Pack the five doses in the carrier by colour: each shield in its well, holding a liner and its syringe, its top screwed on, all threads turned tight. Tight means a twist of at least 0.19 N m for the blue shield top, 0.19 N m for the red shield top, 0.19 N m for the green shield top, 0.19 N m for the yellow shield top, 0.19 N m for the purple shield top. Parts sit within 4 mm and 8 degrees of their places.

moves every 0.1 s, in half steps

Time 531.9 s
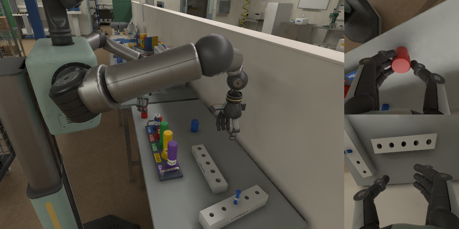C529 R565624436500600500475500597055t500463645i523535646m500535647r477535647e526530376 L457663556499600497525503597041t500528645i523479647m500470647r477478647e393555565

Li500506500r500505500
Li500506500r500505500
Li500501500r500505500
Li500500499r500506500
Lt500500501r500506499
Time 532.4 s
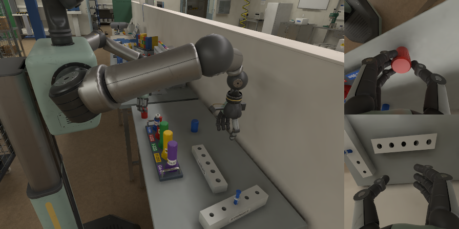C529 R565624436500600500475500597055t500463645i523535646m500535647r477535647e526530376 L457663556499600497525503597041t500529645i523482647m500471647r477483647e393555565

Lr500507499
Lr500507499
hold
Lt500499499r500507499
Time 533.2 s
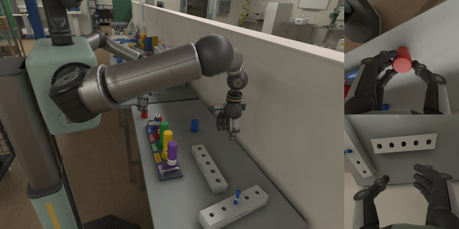C529 R565624436500600500475500597055t500463645i523535646m500535647r477535647e526530376 L457663556499600497525503597042t500531645i523482646m500471647r477490648e393555565

Lt500481494i500509497m500510497r500510495
Lt500470489i500514495m500515496r500515493
Lt500470489i500514495r500516493
Lt500477492i500511496m500511497r500512494
Lt500479493r500511495
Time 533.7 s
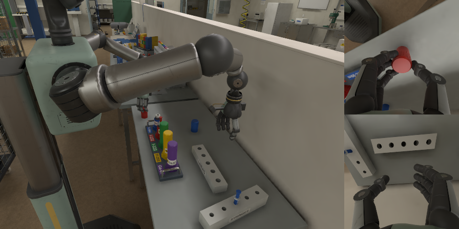C529 R565624436500600500475500597055t500463645i523535646m500535647r477535647e526530376 L457664556499600497525503597037t500528644i523484646m500473646r477491647e393555565

hold
hold
L498484496
L499468494500498500500
L505448488500492498500t500477492m500512497r500512495
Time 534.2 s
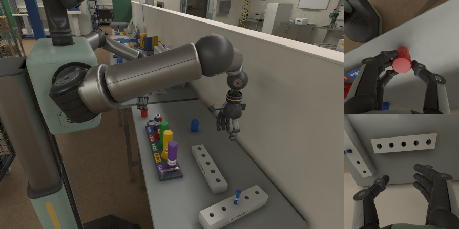C529 R565624436500600500475500597055t500463645i523535646m500535647r477535647e526530376 L457660556499600497523503597037t500528644i523484646m500473646r477491647e392555565

L510434475500482500500t500474490i500513495m500514497r500514494
L520432454502464500500t500471488i500515494m500515496r500515493
L529438437502448500500t500470487m500516495r500516492
L534440425500436500500
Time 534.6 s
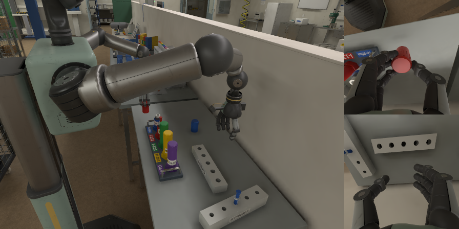C529 R565624436500600500475500597055t500463645i523535646m500535647r477535647e526530375 L462647546500600498493502600037t500528644i523484646m500473646r477491647e394551565

L535442419500428500500i500516494e558462493
L537444417500426500500e569450488
L537442417500426500500e571444484
L537442415498426500500e571448480
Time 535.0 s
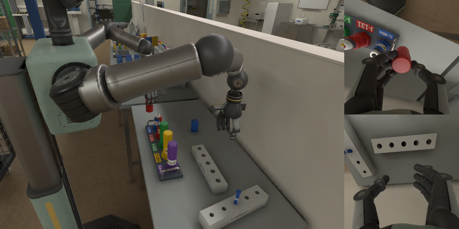C529 R565624436500600500475500597055t500463645i523535646m500535647r477535647e526530376 L471635528501600499443502582037t500528644i523484646m500473646r477491647e406542563

L537442415498426500500e572440472
L535444417500426498500e570444468
L537442417500424498500e569442462
L537442417498426498500e567442456
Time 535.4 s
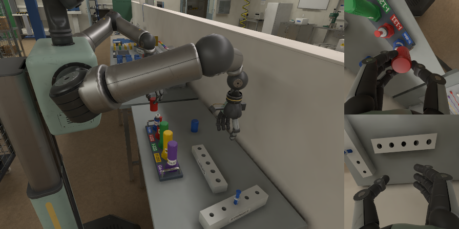C529 R565624436500600500475500597055t500463645i523535646m500535647r477535647e526530376 L479624511502600500408502540037t500527644i523484646m500473646r477491647e421530556

L535444419498428498500e562450455
L532452425498434498500e557466457
L527462436498442498500e549480464
L520486452498454498500e544494470
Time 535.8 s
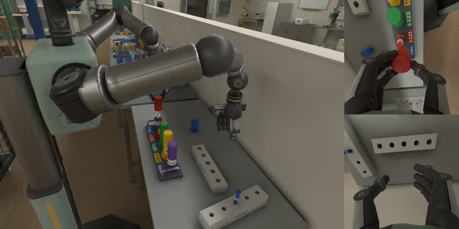C529 R565624435500600500475500597055t500463645i523535646m500535647r477535647e526530376 L485616497503600501400503499037t500527644i523484646m500473646r477491647e433521547

L513512467498468498500e537508481
L506530481498482500500e529520492
L501536492e522524496
L498526498500498498500e512518499
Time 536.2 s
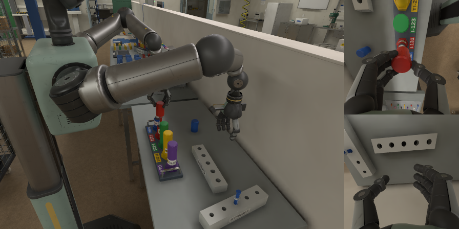C529 R565624435500600500475500597055t500463645i523535646m500535647r477535647e526530376 L487623492503600500401503483037t500527644i523484646m500473646r477491647e440524545

L496512500e506510499
Le500500500
hold
L498496498
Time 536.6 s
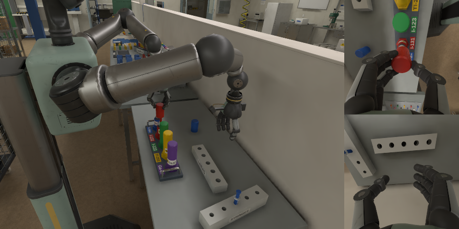C529 R565624435500600500475500597055t500463645i523535646m500535647r477535647e526530375 L487624492504600500402504483037t500527644i523484646m500473646r477491647e440525545

hold
hold
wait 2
L496494498
Lt500471489i500517493m500517495r500515494
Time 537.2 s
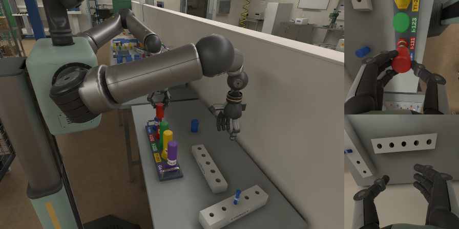C529 R565624435500600500475500597055t500463645i523535646m500535647r477535647e526530375 L487624492504600500402504483037t500527644i523484646m500473646r477491647e440525545

hold
L498496500
hold
hold
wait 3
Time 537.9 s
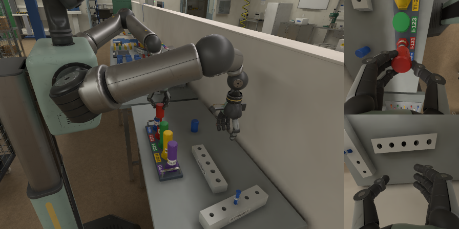C529 R565624435500600500475500597055t500463645i523535646m500535647r477535647e526530375 L487624492504600500402504483037t500528644i523484646m500473646r477491647e440525545

L498506498502500500500
L500520500504500498500
L500534500504500498500
L498540500
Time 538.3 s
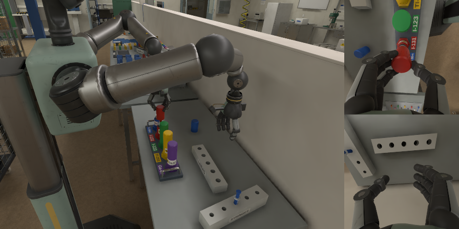C529 R565624435500600500475500597055t500463645i523535646m500535647r477535647e526530375 L488629493505600502402505483037t500528644i523484646m500473646r477491647e442528544

L498536500
L498528500
L498520500
L498514498
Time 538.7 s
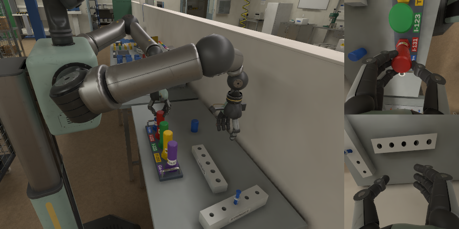C529 R565624435500600500475500597055t500463645i523535646m500535647r477535647e526530375 L488636493504600502402505483037t500528644i523484646m500473646r477491647e444533545

L498508498
L496504498
L496502500
hold
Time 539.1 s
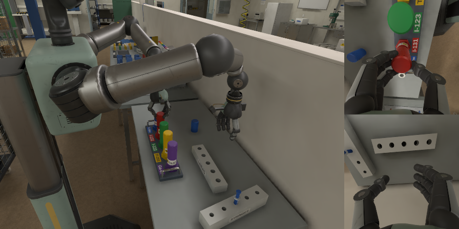C529 R565624435500600500475500597055t500463645i523535646m500535647r477535647e526530375 L488638493505600503402505483037t500528644i523484646m500473646r477491647e445534545

L498502500
hold
hold
hold
